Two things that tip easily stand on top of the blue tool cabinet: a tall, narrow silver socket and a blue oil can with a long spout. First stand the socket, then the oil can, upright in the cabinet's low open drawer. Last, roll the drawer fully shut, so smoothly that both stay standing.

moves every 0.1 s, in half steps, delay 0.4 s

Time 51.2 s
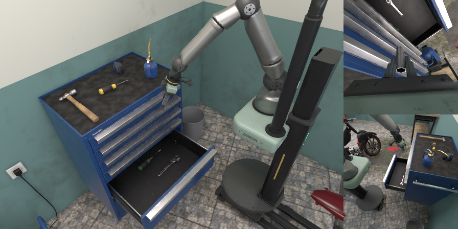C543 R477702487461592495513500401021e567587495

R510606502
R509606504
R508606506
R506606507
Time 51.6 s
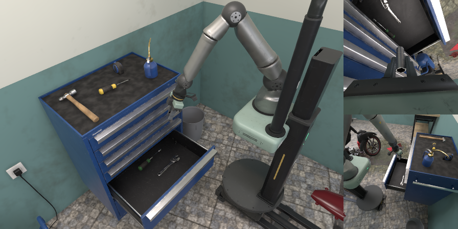C543 R483725485462592492521500402021e554595497

R506608507
R506606505
R506606505
R507606508
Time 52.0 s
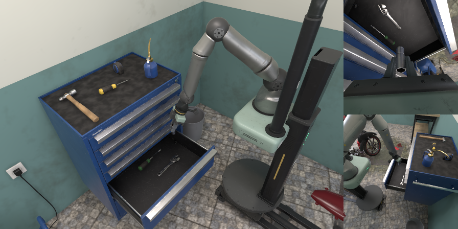C543 R485749485462592492520500402021e539611496

R507606508
R506606505
R505606504
R505606504
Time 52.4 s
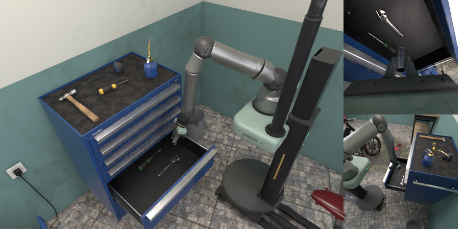C543 R486774487462592492520500402021e526631496

R505606504
R503606504
R501604503
R502598501
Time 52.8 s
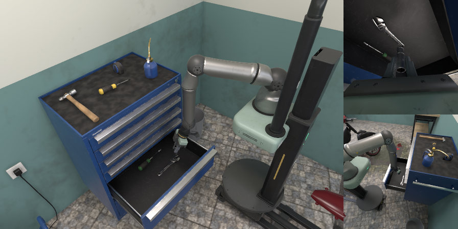C543 R487798488462592492520500402021e519654497

R502588501
R502564501
R500542500
R498526499
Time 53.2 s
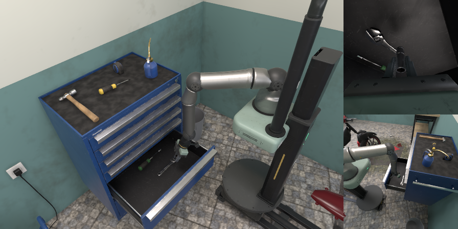C543 R488822489462592492520500402021e519678498

R501518498
R503510499
R500502500
hold
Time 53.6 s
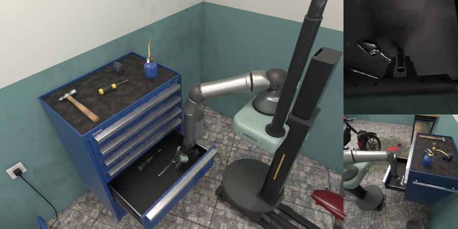C543 R488838489462592492520500402021e521694498

hold
R500502500500498500535
hold
hold
hold
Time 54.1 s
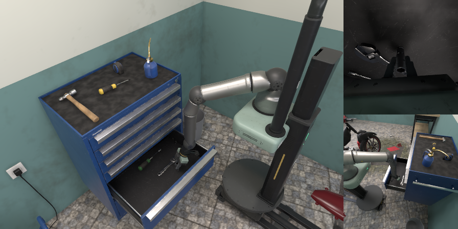C543 R488840489462592492520500402021e522696498

R502488501
R504470502
R506446501
R510424502
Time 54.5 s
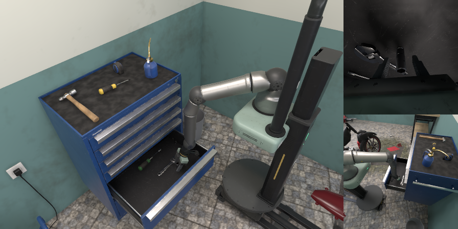C543 R488840489462592492521500402056e522696498

R510408502
R505400503
R502398501
R500396500
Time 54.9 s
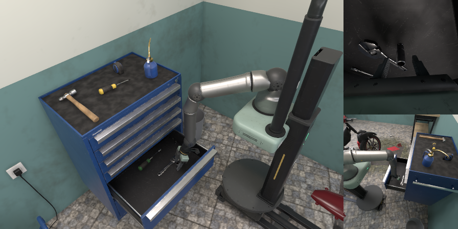C543 R489833489462592492521500402056e520689498

R500396500501502498500
R500396500501506498500
R499396502500512500500
R499396502498518499500
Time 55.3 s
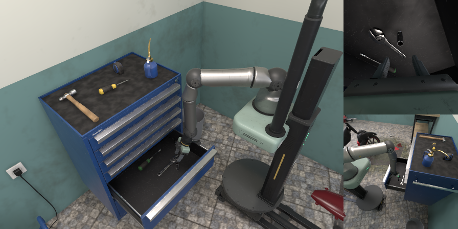C543 R490812489462592492521500402056e518667499

R499398502499524497500
R499396502501530498500
R499398502500532500500
R500398504500534500500
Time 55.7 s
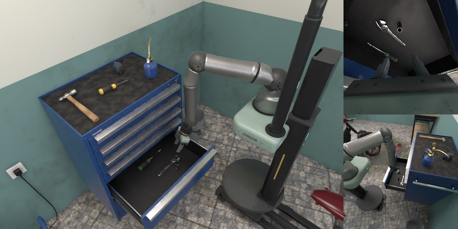C543 R490788489462592494516500401056e522644497

R499402506501536498500
R499406502501536498500
R501412503501536498500
R501414503501536498500
